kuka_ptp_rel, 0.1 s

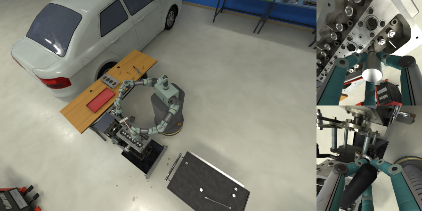R joints 106 32 -112 76 121 -79 -117, 653 -218 955, 25 5 -97, -97 -2 -26, 4, tips 0 -13 148, 8 6 147, -6 -3 143. L joints 90 24 -73 64 117 -119 -13, 661 189 983, 16 -2 -99, 2 100 -2, 15, tips 0 24 145, 11 -5 146, -10 -3 146. Torso joints 320. Base. Camera 617 780 2515, -25 -43 -87, -78 62 -9

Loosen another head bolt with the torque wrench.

R: PTP_REL {A1 0.72, A2 0.43, A3 -0.41, A4 1.55, A5 -0.04, A6 -0.19, A7 1.86}
R: GRIP(5.2)
R: SET_middle({middle_x -1.5, middle_y 0.1, middle_z 0.5})
L: PTP_REL {A1 0.32, A2 0.08, A3 -0.04, A4 0.40, A5 0.33, A6 -0.40, A7 0.07}
L: GRIP(27.1)
